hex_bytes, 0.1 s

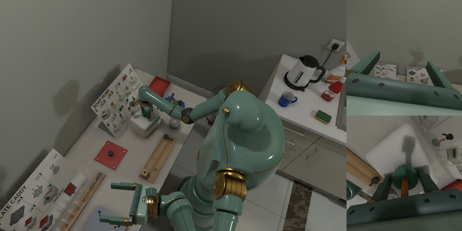R -71 1415 919, 1 100 -1, -55 1 84, 63. L -134 830 211, -99 7 8, 10 38 92, 110. Base. Camera 1578, 6 84 54, 100 -7 0

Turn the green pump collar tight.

8008008007FE80356B6D9800800800800800800000800800800
